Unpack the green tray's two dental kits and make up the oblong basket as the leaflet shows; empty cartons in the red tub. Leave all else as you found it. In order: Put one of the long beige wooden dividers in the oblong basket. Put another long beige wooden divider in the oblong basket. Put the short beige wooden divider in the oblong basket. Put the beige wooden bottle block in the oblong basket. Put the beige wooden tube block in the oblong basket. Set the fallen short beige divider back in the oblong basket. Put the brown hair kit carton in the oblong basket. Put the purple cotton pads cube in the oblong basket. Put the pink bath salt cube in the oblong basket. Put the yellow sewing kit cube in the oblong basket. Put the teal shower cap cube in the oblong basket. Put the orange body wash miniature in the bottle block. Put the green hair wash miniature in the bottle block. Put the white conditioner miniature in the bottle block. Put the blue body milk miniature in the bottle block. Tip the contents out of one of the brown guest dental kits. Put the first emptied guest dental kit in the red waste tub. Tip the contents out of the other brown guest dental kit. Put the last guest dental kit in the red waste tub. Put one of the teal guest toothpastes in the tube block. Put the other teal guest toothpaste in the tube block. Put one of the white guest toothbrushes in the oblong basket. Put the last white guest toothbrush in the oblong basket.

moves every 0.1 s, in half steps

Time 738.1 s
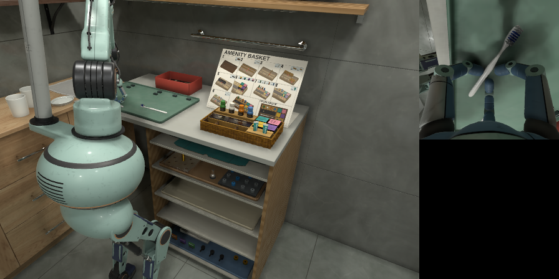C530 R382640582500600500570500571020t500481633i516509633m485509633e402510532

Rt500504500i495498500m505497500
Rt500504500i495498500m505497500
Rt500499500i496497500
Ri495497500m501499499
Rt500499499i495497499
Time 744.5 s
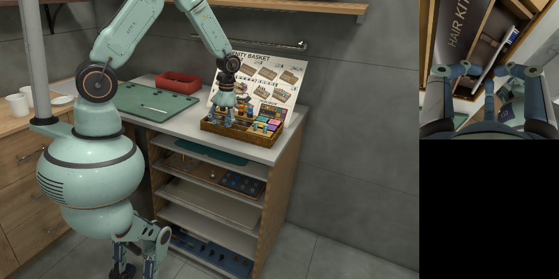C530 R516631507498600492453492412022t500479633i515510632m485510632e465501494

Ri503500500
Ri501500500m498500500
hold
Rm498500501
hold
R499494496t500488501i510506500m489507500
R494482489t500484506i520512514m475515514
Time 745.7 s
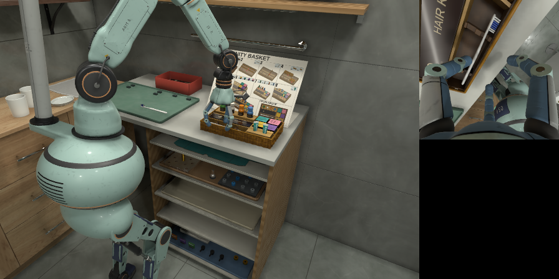C530 R513626500498600492453492412073t500457646i539522646m461523646e461497490

R489498476t500498500
R492498483
R495500493
hold
hold
hold
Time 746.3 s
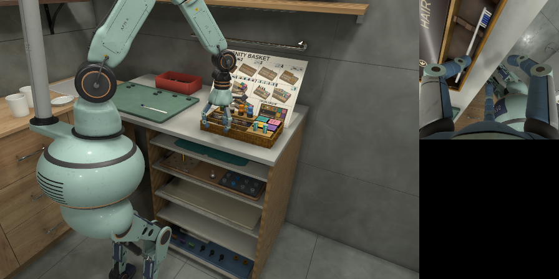C530 R511625497498600492453492412074t500455647i539522647m461523647e460496488

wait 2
R502504502
R502506502
R502508500
R500508500
R500506500
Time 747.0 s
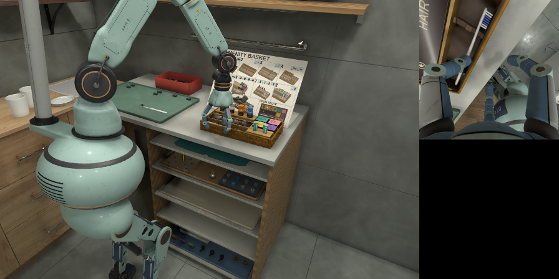C530 R512627498497600492453492412074t500455647i539522647m461523647e461496489

R500504500
R500504500
R500500500
hold
hold
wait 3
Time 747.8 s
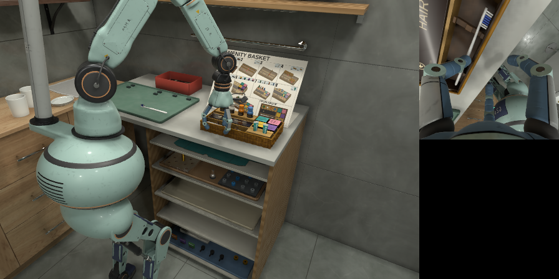C530 R512627498498600492453492412074t500455647i539522647m461523647e461497489

R501502504
R505502507
R505502509
R503502508
R503490507
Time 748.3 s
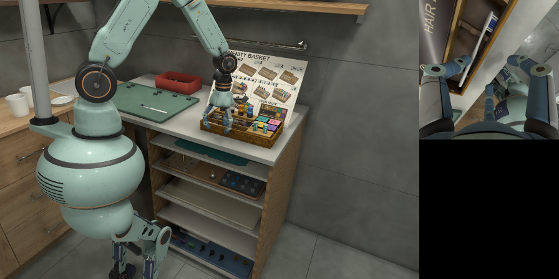C530 R513627500497600492453492412074t500455647i539522647m461523647e462497490

R502478502
R500470500
R502470500
R502480500
R500494500
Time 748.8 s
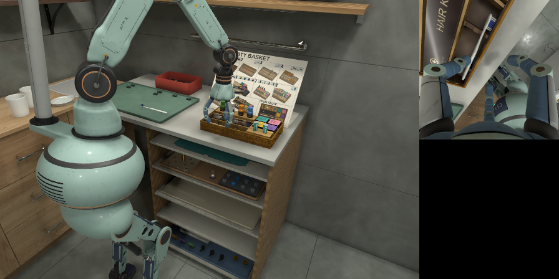C530 R513621500498600492453492412074t500455647i539522647m461523647e458495489

hold
hold
hold
hold
R497512495
R494524489
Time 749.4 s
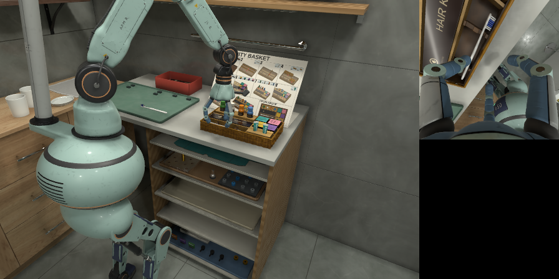C530 R513622499498600492453492412074t500455647i539522647m461523647e459495489

R495528491
R497522495
R498512500
hold
hold
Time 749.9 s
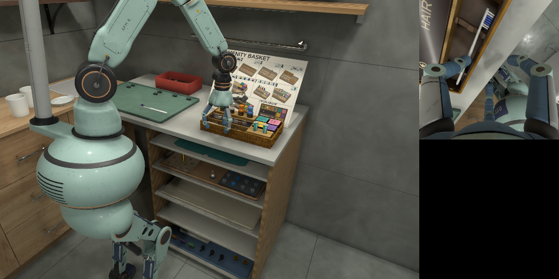C530 R512627498498600492453492412074t500455647i539522647m461523647e461496489

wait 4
R500502498
hold
R500502500
hold
R500502500
hold
